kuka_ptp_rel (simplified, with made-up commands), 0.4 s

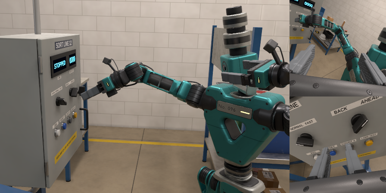R joints 121 59 -102 110 -132 97 93, 532 -387 1244, 65 -59 -47, -72 -68 -15, 34. L joints 67 41 -7 117 -49 72 9, 296 114 1392, -9 -99 -7, -96 7 29, 94. Torso joints 237. Camera 1094 595 1527, -64 -73 -25, -75 66 3

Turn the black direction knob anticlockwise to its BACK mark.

R: PTP_REL {A1 -4.14, A2 18.11, A3 4.25, A4 9.48, A5 -8.70, A6 -17.21, A7 16.92}
